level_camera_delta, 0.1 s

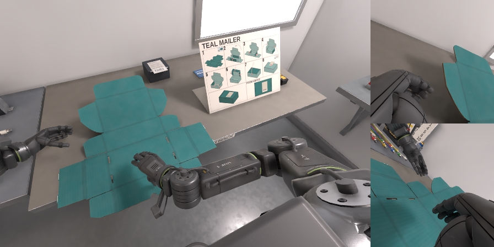R -130 522 244, -32 91 27, -69 -42 59, 81, tips 13 -11 103, 18 89 104, 3 90 105, -11 91 103, -24 88 86. L -424 499 370, 89 36 28, 35 -12 -93, 74, tips 13 4 104, 18 -83 105, 3 -82 105, -11 -83 103, -23 -83 88. Base. Camera 569, 0 76 66, 100 0 0

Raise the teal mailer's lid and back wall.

R501500500500500500500t500500500i500500500m500500500r500500500l500500500 L497497512504494480505t500502500i500498500m500496500r500498500l500497499 B500500500
